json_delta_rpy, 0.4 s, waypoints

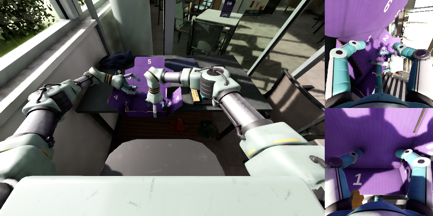R 493 44 822, -17 0 -98, -49 -87 9, 86, tips 0 -52 146, 44 26 146, -44 25 147. L 623 172 904, 8 -90 -43, 47 -35 81, 74, tips 0 45 146, 41 -18 146, -39 -22 146. Base. Camera 95 1 1402, 58 0 -81, 0 -100 0

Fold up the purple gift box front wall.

{"right": {"position": {"x": 1.7, "y": -2.7, "z": -12.9}, "rotation": {"roll": 0.3, "pitch": 1.0, "yaw": 0.5}, "grip": 0.64, "thumb": {"thumb_x": 0.0, "thumb_y": -2.5, "thumb_z": 1.2}, "index": {"index_x": 13.0, "index_y": -7.0, "index_z": 1.1}, "middle": {"middle_x": 2.0, "middle_y": -2.1, "middle_z": 0.0}}, "left": {"position": {"x": -46.7, "y": 11.7, "z": -0.9}, "rotation": {"roll": -3.6, "pitch": -12.9, "yaw": -11.2}, "index": {"index_x": -2.3, "index_y": -4.9, "index_z": 0.9}, "middle": {"middle_x": 0.0, "middle_y": -0.1, "middle_z": -0.1}}, "base": {"forward": 0.2, "left": 0.4, "turn_left": 0.0}}
